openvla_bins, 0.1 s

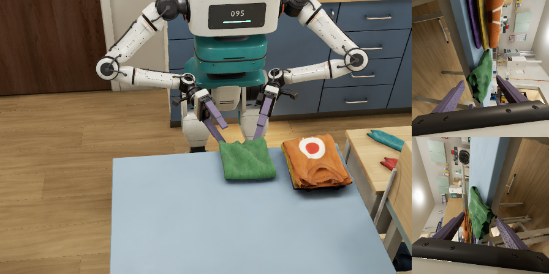R 59 -13 1819, 50 74 -44, -4 53 85, 95. L 190 -21 1832, -32 80 -51, 5 -53 -85, 94. Base. Camera 2037, 2 -75 -66

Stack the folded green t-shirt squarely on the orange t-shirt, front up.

128 130 130 118 128 127 189 128 130 131 118 128 127 188 128 128 128
